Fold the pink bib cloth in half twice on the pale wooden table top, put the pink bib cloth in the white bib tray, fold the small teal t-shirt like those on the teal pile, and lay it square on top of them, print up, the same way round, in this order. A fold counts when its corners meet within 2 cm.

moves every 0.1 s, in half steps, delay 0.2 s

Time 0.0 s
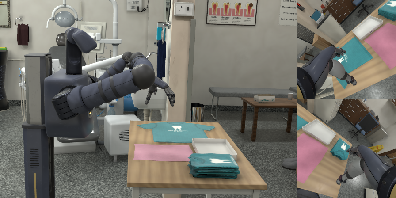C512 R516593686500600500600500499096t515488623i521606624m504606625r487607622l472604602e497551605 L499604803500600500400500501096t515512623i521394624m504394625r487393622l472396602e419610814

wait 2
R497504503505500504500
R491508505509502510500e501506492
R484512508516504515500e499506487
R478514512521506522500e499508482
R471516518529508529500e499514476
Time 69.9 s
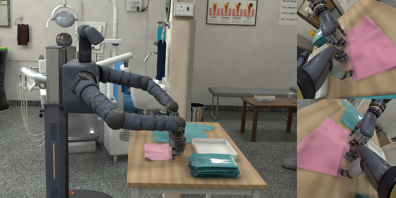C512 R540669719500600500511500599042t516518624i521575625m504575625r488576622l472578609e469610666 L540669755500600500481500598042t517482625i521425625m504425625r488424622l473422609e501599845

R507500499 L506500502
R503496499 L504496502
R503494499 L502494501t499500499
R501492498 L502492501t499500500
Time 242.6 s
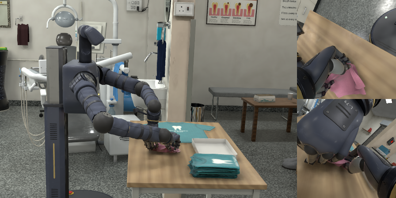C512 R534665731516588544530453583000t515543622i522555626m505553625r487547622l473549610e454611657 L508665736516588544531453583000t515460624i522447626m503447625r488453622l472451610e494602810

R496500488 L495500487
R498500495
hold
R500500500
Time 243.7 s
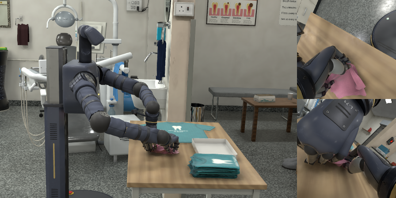C512 R533665728516588544530453583000t515543622i522555626m505553625r487547622l473549610e452611656 L506665732516588544531453583000t515460624i521447627m503447625r488452622l472450610e493602806

Lt500518501i499483499m500484500r500483499
Lt499518502i499485499r501490499l501492499
Lt500507500i500494499m500495500r501496500l501494499
Li500499500m500499500
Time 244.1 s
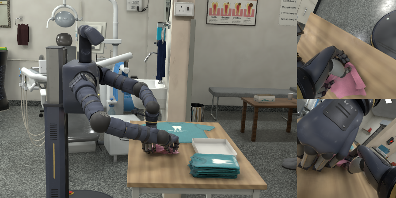C512 R533665728516588544530453583000t515543622i522555626m505553625r487547622l473549610e452611656 L506665732516588544531453583030t515475624i521431625m504430625r487432622l471432610e493602806

Lt500499500
Lm500501500
Li500501500
hold
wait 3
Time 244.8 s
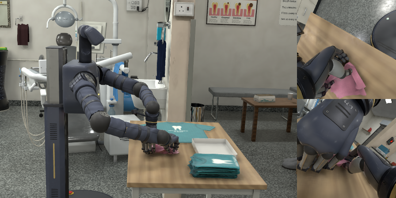C512 R533665728516588544530453583000t515543622i522555626m505553625r487547622l473549610e452611656 L506665732516588544531453583031t515476624i521430625m504430625r488430622l472428609e493602806

L500496500496500500500
L500490500492500503500
L500484500487500505500
L498478499483500506500
L499472502480500507500
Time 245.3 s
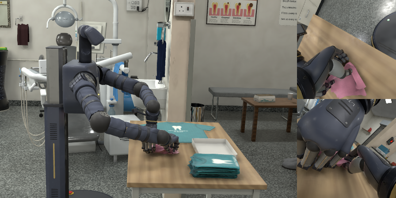C512 R533665728516588544530453583000t515543622i522555626m505553625r487547622l473549610e452611656 L506663732514591539532459585031t515476624i521430625m504430625r488430622l472428609e494602810

L501466503477500508500
L503466503477500510500
L505466504477500510500e511500541
L507470509482496508500e512488544
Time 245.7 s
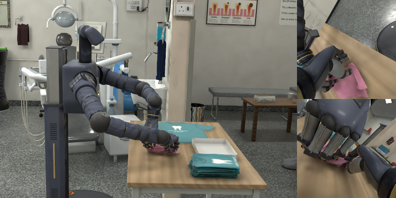C512 R533665728516588544530453583000t515543622i522555626m505553625r487547622l473549610e452611656 L506657732509597523534475591031t515476624i521430625m504430625r488430622l472428609e497603819

L510474517487492505500e511488541
L517476528488490504500e512484550
L525476540488488502500e513478559
L531480547490488503500e509484564
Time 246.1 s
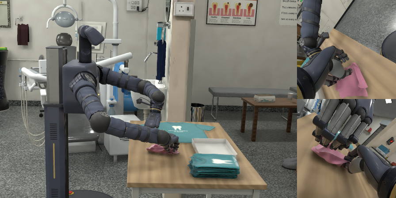C512 R533665728516588544530453583000t515543622i522555626m505553625r487547622l473549610e452611656 L509651735504599511530488595031t515476624i521430625m504430625r488430622l472428609e500600829

L534482548490490504500
L537486543490490504500
L538492535490488504500
L539496527488484502500
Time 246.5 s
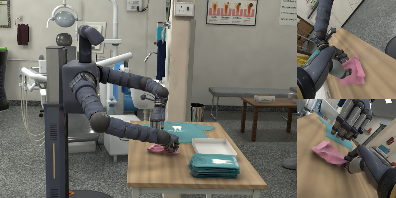C512 R533665728516588544530453583000t515543622i522555626m505553625r487547622l473549610e452611656 L516647745501600503522497597031t515476624i521430625m504430625r488430622l472428609e501599842

L542498519489482500500
L543500515489480500500
L547502513488478502500
L549502511487478501500
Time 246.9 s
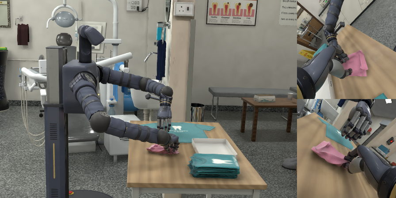C512 R533665728516588544530453583000t515543622i522555626m505553625r487547622l473549610e452611656 L525646749500600495509505599031t515476624i521430625m504430625r488430622l472428609e500601849

L550502510487478499500
L549504507489480500500
L546504504489480500500
L544506498490480498500
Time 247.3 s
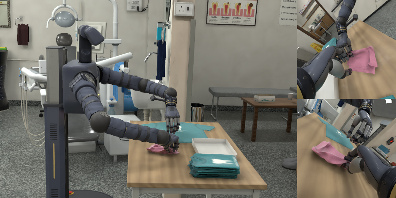C512 R533665728516588544530453583000t515543622i522555626m505553625r487547622l473549610e452611656 L536647751501599486492515599031t515476624i521430625m504430625r488430622l472428609e499604852

L542510493493482497500
L538516487493484497500
L535520482493484497500
L534522479494484498500
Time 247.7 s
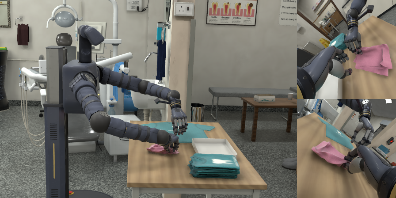C512 R533665728516588544530453583000t515543622i522555626m505553625r487547622l473549610e452611656 L546649749505598479479521595031t515476624i521430625m504430625r488430622l472428609e499606850

L528520479494486498500
L520516482496490498500
L512510487498492499500
L507504494498496499500
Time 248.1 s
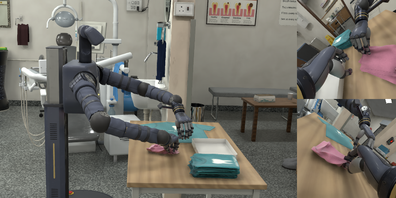C512 R533665728516588544530453583000t515543622i522555626m505553625r487547622l473549610e452611656 L552653745508597476470525592031t515476624i521430625m504430625r488430622l472428609e498609844

hold
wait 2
Lt504498500i500496501m500499501
Lt527487498i501476500m500486504r500494501l500499500
Lt547466486i503453492m500461503r498474501l497490500
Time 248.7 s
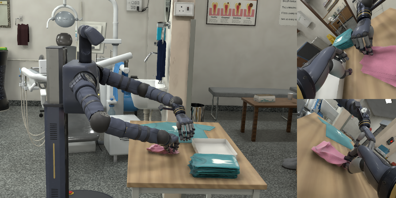C512 R533665728516588544530453583000t515543622i522555626m505553625r487547622l473549610e452611656 L553654744508597475468526591031t515476624i521430625m504430625r488430622l472428609e498609844

Lt548448469i504443480m500432487r497452495l492472494
Lt523439457i504452474m500435476r496442483l490462486
Lt497449460i503474481m501457476r497456480l492465481
Lt485469477i502488489m501483486r498477484l495476482
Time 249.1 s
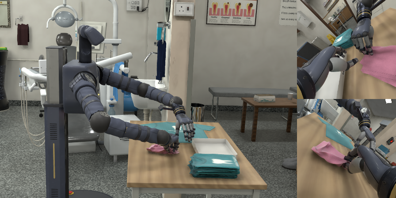C512 R533665728516588544530453583000t515543622i522555626m505553625r487547622l473549610e452611656 L553654744508597476468526591046t568438606i524377614m504377624r485394622l467410607e498609844

Lt493490492i499500500m500497496l498489490
Lt496505505i493522518m499522515r500507505l499497497
Lt494521512i490556529m499568519r502549518l501516511
Lt483535512i493581522m501598488r506589496l510560513
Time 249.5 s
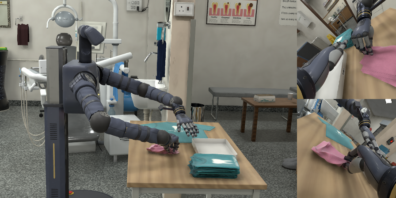C512 R533665728516588544530453583000t515543622i522555626m505553625r487547622l473549610e452611656 L553654744508597475468526591028t560398575i526360601m504350606r483361603l461379587e498609844

Lt471544503i497570507m502580458r507586459l516578484
Lt471539495m503540451r505550450l513560462
Lt479524496l510524460
Lt491511496r501501491
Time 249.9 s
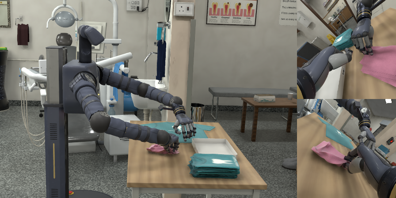C512 R533665728516588544530453583000t515543622i522555626m505553625r487547622l473549610e452611656 L553654744508597476468526591000t538437587i517444627m505452591r489457589l470452590e498609844

Lt492504496i500498501m500501498r500500494
L498502499t494502497i500499500l500500498
L497504497t497500497
L497506492i499500500
